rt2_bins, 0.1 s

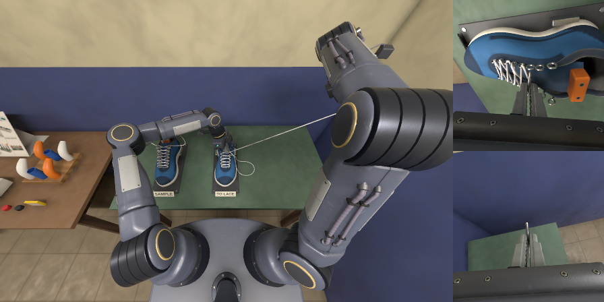R 462 -411 482, -9 -63 -77, -99 14 0, 4. L 511 -2 163, -8 -30 -95, 98 -22 -2, 4. Base. Head 0 54. Camera 47 0 802, 59 0 -81, 0 -100 0

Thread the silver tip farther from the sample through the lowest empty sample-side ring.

0 128 128 128 128 128 128 255 128 130 127 127 128 128 255 128 128 128 128 128
